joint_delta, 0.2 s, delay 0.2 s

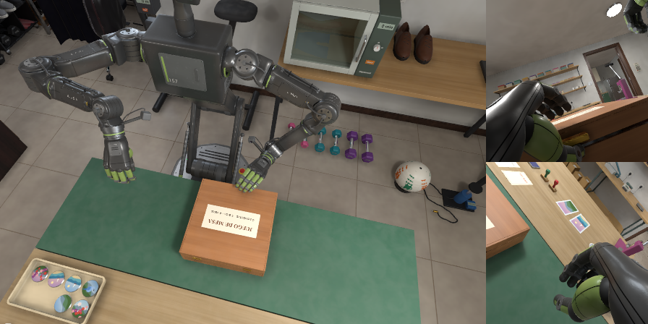R joints 100 36 -91 113 67 -71 61, 481 -53 1047, 0 0 -100, 93 37 0, 19, tips 15 30 124, 21 63 125, 4 63 125, -12 64 121, -27 66 110. L joints 46 75 -123 113 -97 -78 164, 341 275 861, 76 -44 -48, -54 -1 -84, 54, tips 15 -13 125, 21 -81 125, 4 -81 125, -13 -82 121, -28 -84 109. Torso joints 428. Base. Camera 861 398 1864, -53 -12 -84, -24 97 1

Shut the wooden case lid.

Rt500500500i500500500m500500500r500499500l499499500 L484488497487493476497499t501499500i500500500m500501500r500500500l500500499 B500500500
